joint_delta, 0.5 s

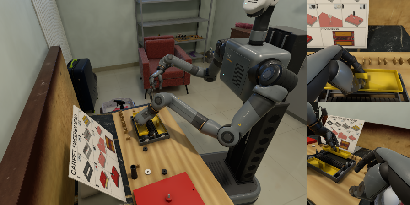R joints -6 29 20 117 80 -78 -12, 482 -303 144, 1 57 -82, 90 35 25, 21, tips 17 21 124, 26 72 125, 6 44 75, -13 40 66. L joints 29 13 -40 93 7 -74 94, 624 -25 95, 11 -54 -83, -85 -48 21, 1, tips 16 -33 123, 24 -57 125, 6 -44 63, -14 -42 56. Torso joints 632. Base. Camera 632 766 748, -10 -82 -56, -99 13 -3

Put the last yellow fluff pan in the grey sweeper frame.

R506503512480528487486501t500500500i499500500m500500500r500500499 L508502486478503522516499t505488497i499513495m500500500r500500500 B500500500
